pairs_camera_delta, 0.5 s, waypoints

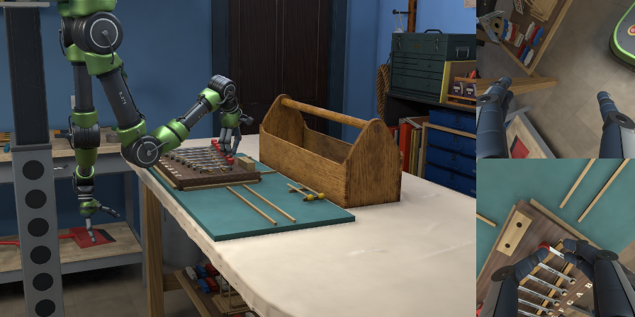R -25 -25 1998, -2 98 19, -47 16 -87, 22, tips 0 -20 145, 12 19 146, -12 20 146. L -572 297 2459, 50 77 41, -52 64 -57, 126, tips 0 75 145, 12 -74 147, -12 -74 147. Base. Camera 1528, 0 -97 -23

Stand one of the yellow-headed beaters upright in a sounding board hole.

R: position x=+134 y=+44 z=-89 rotation rx=+1.5 ry=+22.9 rz=+4.3 grip=-10 thumb thumb_x=+0 thumb_y=+5 thumb_z=+0 index index_x=+0 index_y=-4 index_z=+0 middle middle_x=+0 middle_y=-5 middle_z=+0 | L: position x=+0 y=+0 z=+0 | base forward=+0 left=+0 turn_left=+0.0
